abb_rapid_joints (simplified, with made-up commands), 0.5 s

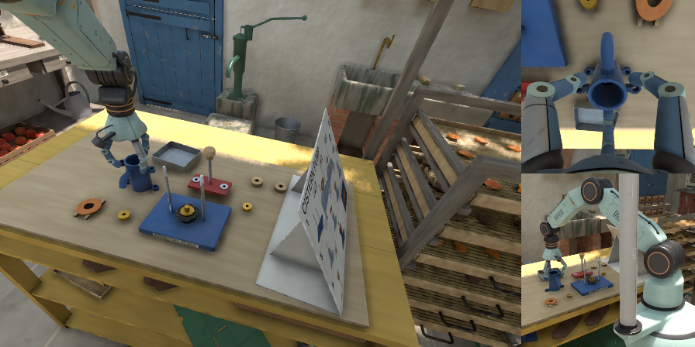R joints -20 46 81 -2 49 -38, 551 207 106, 0 0 -100, 50 87 0, 68, tips 0 -43 146, 36 21 146, -36 21 146. Torso joints 314. Base. Camera 85 -206 547, 77 10 -63, 21 -97 11
MoveAbsJ [-20.4,45.6,80.6,-2.3,49.5,-38.4], v10, fine, tool0;
g_MoveTo 68.2;
Set_thumb [0.0,-42.5,145.9];
Set_index [36.4,20.9,146.2];
Set_middle [-36.0,21.1,146.1];
Set_torso [314.1];
Set_base [0.0,0.0,0.0];

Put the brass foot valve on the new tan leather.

MoveAbsJ [-20.2,42.6,80.8,-2.2,52.4,-38.8], v30, fine, tool0;
g_MoveTo 56.0;
Set_thumb [0.0,-33.7,146.8];
Set_index [29.4,16.9,147.2];
Set_middle [-30.1,17.2,147.0];
Set_base [-0.1,-0.1,0.0];
